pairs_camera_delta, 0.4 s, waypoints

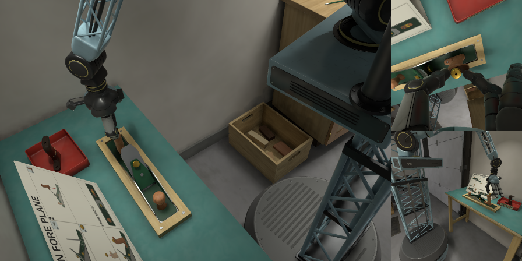R -271 -9 1067, 7 65 76, -24 -73 64, 29, tips 0 -27 176, 30 120 161, 0 25 178, -30 122 160. Base. Camera 923, -8 -66 -75

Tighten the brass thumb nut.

position x=+0 y=+0 z=+0 rotation rx=-3.6 ry=-33.8 rz=-39.3 grip=+1 thumb thumb_x=+0 thumb_y=-1 thumb_z=+0 index index_x=+0 index_y=+5 index_z=-5 middle middle_x=+0 middle_y=+0 middle_z=+0 ring ring_x=+0 ring_y=+2 ring_z=-2 | base forward=+0 left=+0 turn_left=+0.0
